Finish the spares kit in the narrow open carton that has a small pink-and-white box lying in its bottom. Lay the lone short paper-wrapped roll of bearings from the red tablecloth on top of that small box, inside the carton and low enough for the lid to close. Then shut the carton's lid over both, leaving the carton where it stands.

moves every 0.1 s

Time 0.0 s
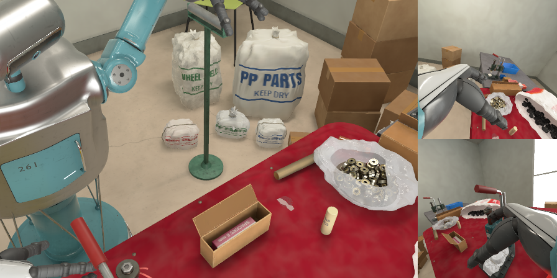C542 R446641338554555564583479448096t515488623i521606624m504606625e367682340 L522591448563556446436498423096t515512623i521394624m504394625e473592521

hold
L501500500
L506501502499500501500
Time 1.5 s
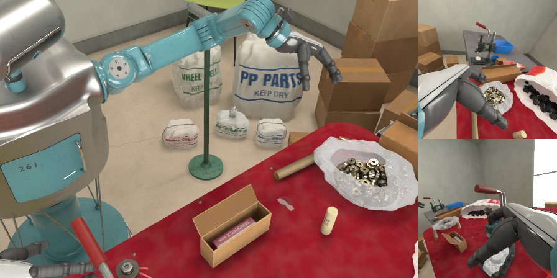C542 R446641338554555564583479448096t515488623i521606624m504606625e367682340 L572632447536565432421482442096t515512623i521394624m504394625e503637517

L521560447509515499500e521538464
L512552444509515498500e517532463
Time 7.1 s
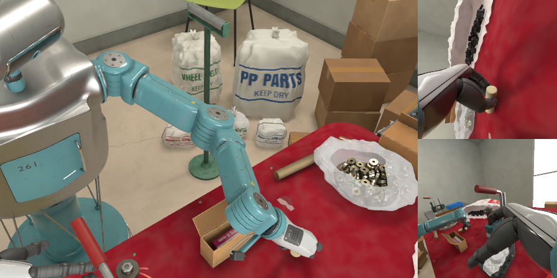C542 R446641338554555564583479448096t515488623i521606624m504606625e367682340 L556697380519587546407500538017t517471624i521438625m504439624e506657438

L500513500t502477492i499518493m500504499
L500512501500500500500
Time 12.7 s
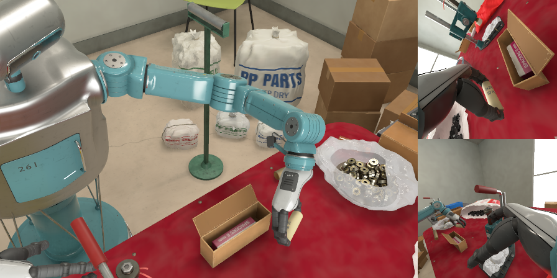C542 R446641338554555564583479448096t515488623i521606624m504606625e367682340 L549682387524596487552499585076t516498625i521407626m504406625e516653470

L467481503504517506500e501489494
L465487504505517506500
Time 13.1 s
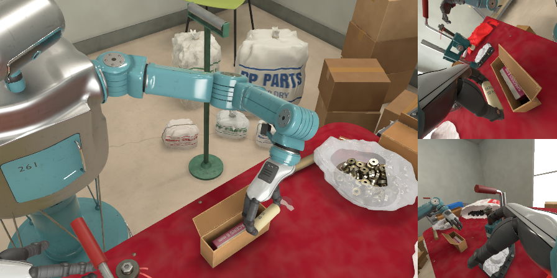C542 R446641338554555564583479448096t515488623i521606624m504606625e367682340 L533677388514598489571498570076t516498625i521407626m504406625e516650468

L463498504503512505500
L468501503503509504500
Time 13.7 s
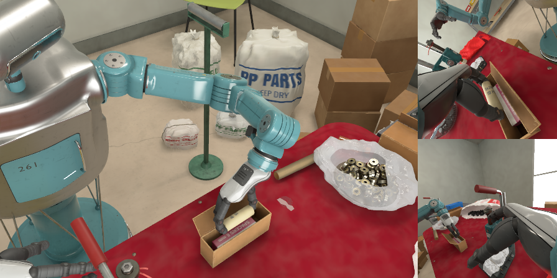C542 R446641338554555564583479448096t515488623i521606624m504606625e367682340 L520680389508599491579500562076t516498625i521407626m504406625e516652469

hold
hold
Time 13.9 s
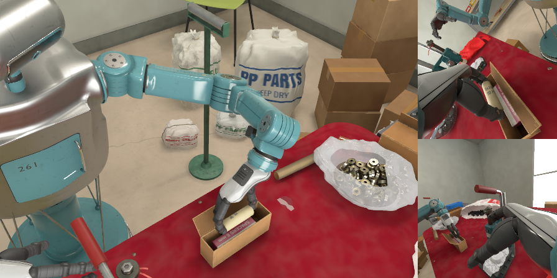C542 R446641338554555564583479448096t515488623i521606624m504606625e367682340 L520679389508599491579500561076t516498625i521407626m504406625e516653469

L501505500
L501511500
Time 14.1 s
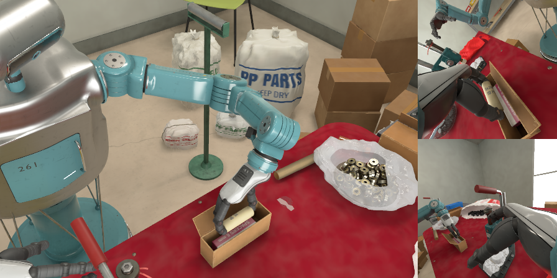C542 R446641338554555564583479448096t515488623i521606624m504606625e367682340 L520681389508599491579500561076t516498625i521407626m504406625e516653469

L501515500
L500515500
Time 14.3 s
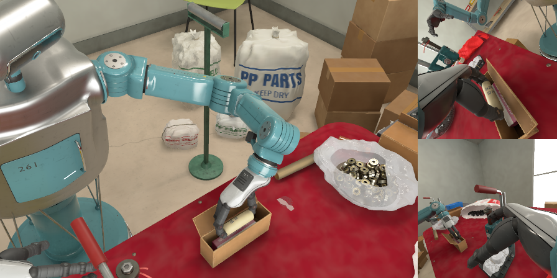C542 R446641338554555564583479448096t515488623i521606624m504606625e367682340 L521684389508599491579500562076t516498625i521407626m504406625e516654470

L500514500
L500512500
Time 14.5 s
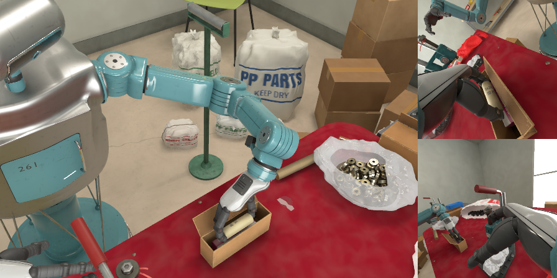C542 R446641338554555564583479448096t515488623i521606624m504606625e367682340 L521687389507599491579500561076t516498625i521407626m504406625e516656470

L500509500
L500507500
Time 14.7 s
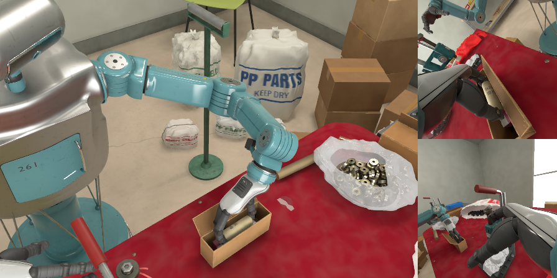C542 R446641338554555564583479448096t515488623i521606624m504606625e367682340 L521689389507599491579500561076t516498625i521407626m504406625e515657470

L500506500
L500505500
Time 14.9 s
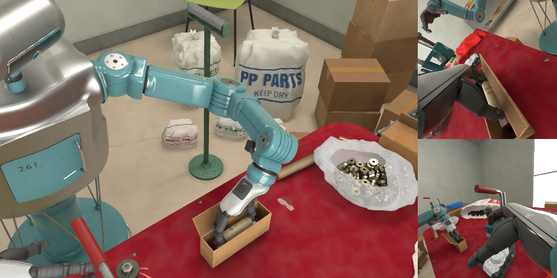C542 R446641338554555564583479448096t515488623i521606624m504606625e367682340 L521691389508599491579500562076t516498625i521407626m504406625e515657470

Lt499476499
hold
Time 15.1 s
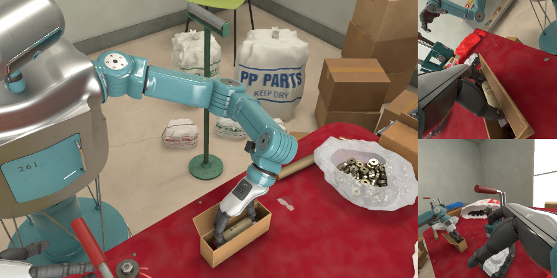C542 R446641338554555564583479448096t515488623i521606624m504606625e367682340 L521691389508599491579500562076t515498625i521407626m504406625e515657470

hold
Lt500488501i500508501m500504500
L500498500t501500500i500499500m500501500
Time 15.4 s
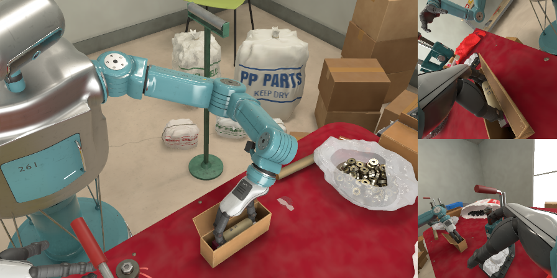C542 R446641338554555564583479448096t515488623i521606624m504606625e367682340 L521691389508599491579500562077t514498625i521407626m504406625e515657471

L500492500t501501500m500499500
L499484501t501501500i500498500m500498500
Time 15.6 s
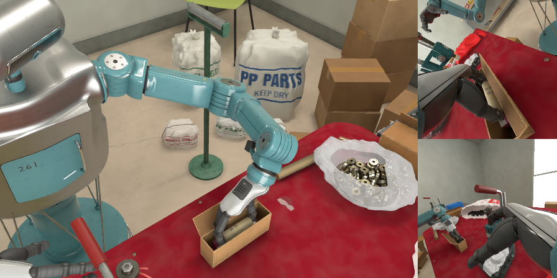C542 R446641338554555564583479448096t515488623i521606624m504606625e367682340 L521690389507599491579500562080t515500625i521406626m504405625e515657470

L496473505499500499500t500501500i500498500m500498500e502488506
L493465510497500498500t500502500i500497500m500497500e503485513
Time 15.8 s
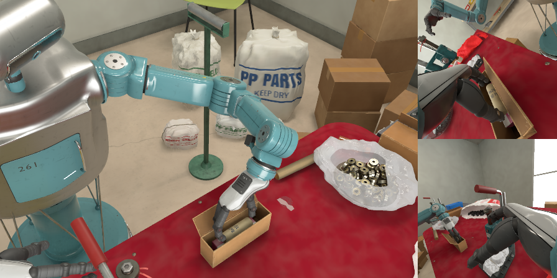C542 R446641338554555564583479448096t515488623i521606624m504606625e367682340 L520685390508599490579500562081t515500625i521404626m504404625e516655471

L487467517493500495500t500506500i500495500m500493500
L482474523490500492500t500506500i500495500
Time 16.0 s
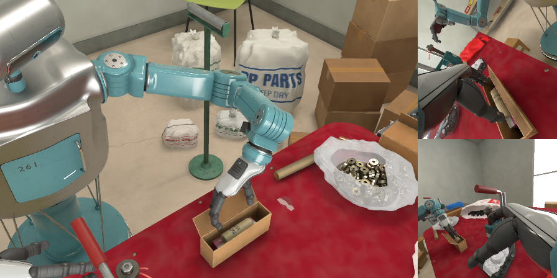C542 R446641338554555564583479448096t515488623i521606624m504606625e367682340 L518677393512598486579500562087t515503625i521401626m504402625e516652476

L480483526488500491500t500505500
L481492525488500492500i500499500
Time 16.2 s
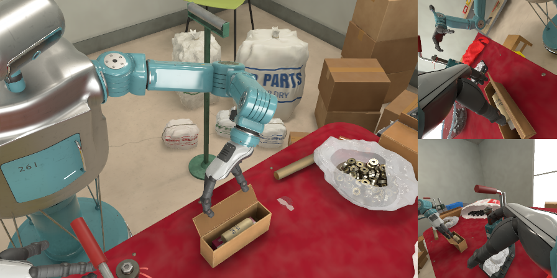C542 R446641338554555564583479448096t515488623i521606624m504606625e367682340 L514673398519596477579499562094t515507625i521399626m504398625e515651486

L484501521490500493500t500501500
L487508517492500494500
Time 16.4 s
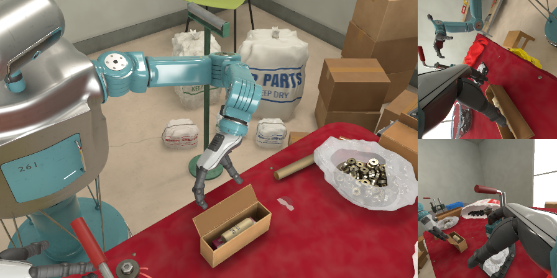C542 R446641338554555564583479448096t515488623i521606624m504606625e367682340 L510673402524592470578500562095t515508624i521399626m504398625e513650496

L491515511494501496500
L496519505495501497500t500501500
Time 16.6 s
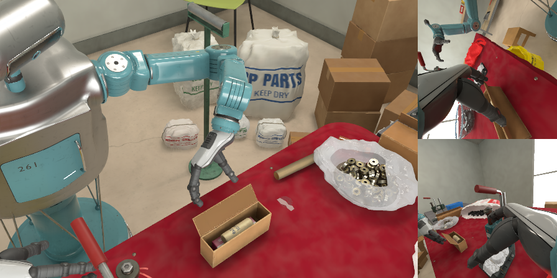C542 R446641338554555564583479448096t515488623i521606624m504606625e367682340 L508675405528590465579500562095t515508624i521398626m504398625e511649502

L503518497
L508513490
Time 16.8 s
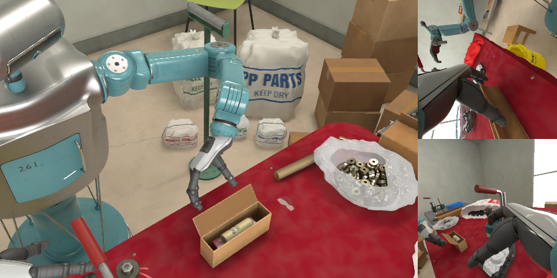C542 R446641338554555564583479448096t515488623i521606624m504606625e367682340 L508679405529588463579500562095t515508624i521398626m504398625e511649504

L511505485
L513498482
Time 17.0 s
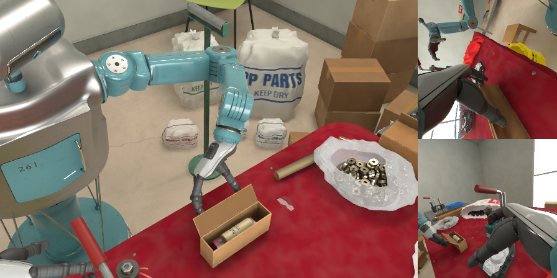C542 R446641338554555564583479448096t515488623i521606624m504606625e367682340 L511681402529589463579500561096t515509624i521398626m504398625e512651501

L515493480
L517493478e506504476
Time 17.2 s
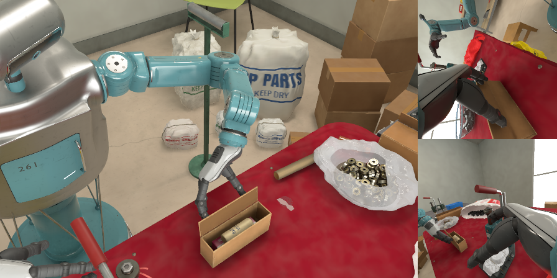C542 R446641338554555564583479448096t515488623i521606624m504606625e367682340 L514679397528589463579500561096t515509624i521398626m504398625e513653495

L518499478
L516506479
